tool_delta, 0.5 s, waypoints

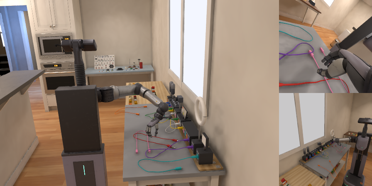R 64 706 1337, 1 98 -19, -90 -7 -42, 21, tips 12 23 105, 18 56 105, 3 57 105, -10 57 102. Base. Camera 1582, -1 29 96, 100 4 0

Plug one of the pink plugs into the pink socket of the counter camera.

R543554520499499544500t500500500i500500500m500500500r500500500 B500500500
